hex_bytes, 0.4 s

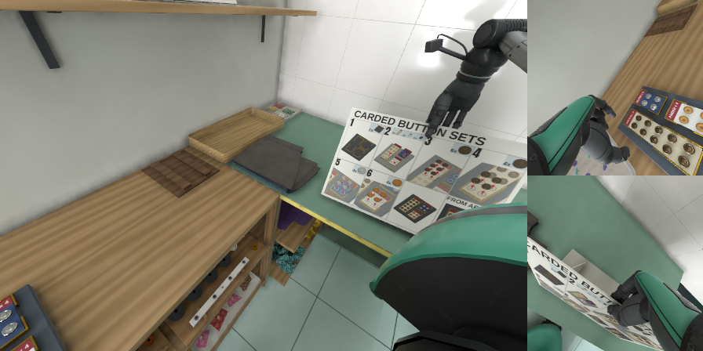R 458 238 497, -28 87 -41, 49 49 72, 0, tips 15 40 124, 21 52 126, 4 52 124, -12 52 120, -27 49 109. L -498 350 -6, 0 100 1, 44 1 -90, 40, tips 15 -9 125, 15 -84 125, 7 -43 74, -10 -40 66, -21 -39 60. Base. Head -32 34. Camera 512, 4 64 77, 100 -6 0

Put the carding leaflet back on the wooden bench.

8646F870F800800800FE9800800800800800800800800800800800800800800800800800800800800800955800800800800800800800800800800800800800800800800800800800800
